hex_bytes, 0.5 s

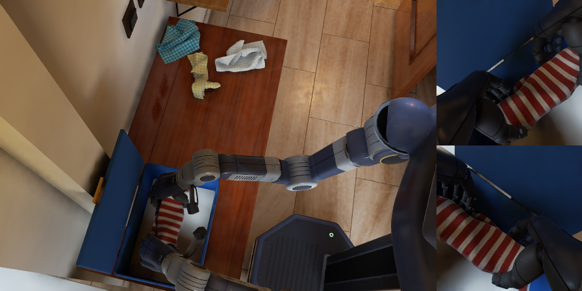R -120 1124 265, 3 98 -19, -100 4 5, 63, tips 16 2 124, 21 82 125, 4 80 125, -13 77 122, -28 76 109. L -140 1121 146, -1 98 22, 91 10 -40, 49, tips 19 -4 124, 21 -70 126, 4 -66 126, -13 -63 122, -28 -61 109. Base. Camera 1233, 2 93 37, 100 -2 0

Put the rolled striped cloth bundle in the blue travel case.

7A47F99D18008008007D88008008008008008008008008008008008008008008007AC84F9CC800800800A3D800800800800800800800800800800800800800800800800800800
